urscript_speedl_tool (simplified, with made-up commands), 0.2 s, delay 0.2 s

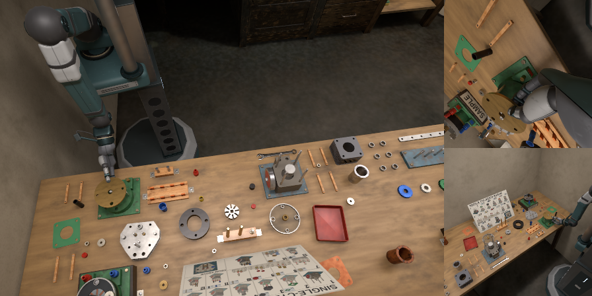R -430 925 385, 30 1 -95, -13 99 -4, 0, tips 15 39 124, 21 53 126, 5 51 125. Base. Camera 1014, -1 87 49, 100 1 0

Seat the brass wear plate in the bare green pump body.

speedl(in_tool([-0.020, -0.001, 0.002, 0.00, -0.02, 0.00]), a=5)
rq_move(255)
set_thumb([0.000, 0.000, 0.000])
set_index([0.000, 0.000, 0.000])
set_middle([0.000, 0.000, 0.000])
set_base([0.000, 0.000, 0.00])
